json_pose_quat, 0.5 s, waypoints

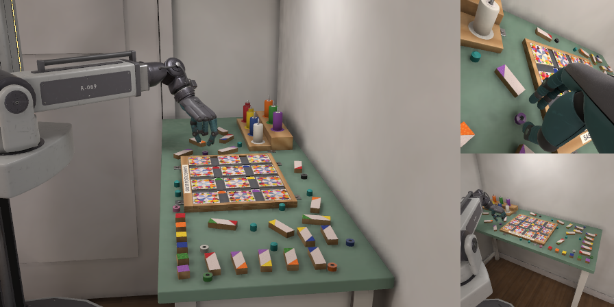R 480 341 49, 0 -1 -100, 91 -41 0, 28, tips 14 26 122, 24 69 123, 6 70 123, -8 31 78, -18 33 70. Base. Camera 814 -1173 557, -16 93 -34, 99 17 0
{"arm": {"position": [0.480, 0.341, 0.049], "rotation": [0.003, 0.840, 0.542, -0.001], "gripper": 0.028, "thumb": [0.014, 0.026, 0.122], "index": [0.024, 0.069, 0.123], "middle": [0.006, 0.070, 0.123], "ring": [-0.008, 0.031, 0.078], "little": [-0.018, 0.033, 0.070]}, "base": [0.000, 0.000, 0.000]}

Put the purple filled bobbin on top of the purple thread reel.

{"arm": {"position": [0.480, 0.341, 0.017], "index": [0.024, 0.068, 0.123], "middle": [0.006, 0.069, 0.123], "ring": [-0.008, 0.031, 0.077]}, "base": [0.000, 0.001, 0.000]}
